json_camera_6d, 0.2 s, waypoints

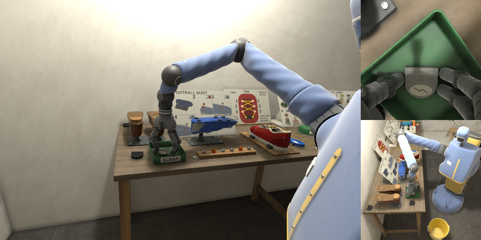R -78 144 905, -5 95 30, 90 17 -39, 58, tips 0 -40 176, 15 40 178, -15 40 178. Base. Camera 1235, 5 -95 -30
{"arm": {"position": [-0.078, 0.144, 0.905], "rotation": [0.426, -0.250, 0.869, 0.903, 0.170, -0.394], "gripper": 0.058, "thumb": [0.000, -0.040, 0.176], "index": [0.015, 0.040, 0.178], "middle": [-0.015, 0.040, 0.178]}, "base": [0.000, 0.000, 0.000]}

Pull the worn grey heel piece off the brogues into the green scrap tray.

{"arm": {"position": [-0.078, 0.146, 0.905], "rotation": [0.426, -0.250, 0.870, 0.903, 0.173, -0.393], "gripper": 0.062, "thumb": [0.000, -0.040, 0.176], "index": [0.015, 0.045, 0.179], "middle": [-0.015, 0.044, 0.179]}, "base": [0.000, 0.000, -0.001]}
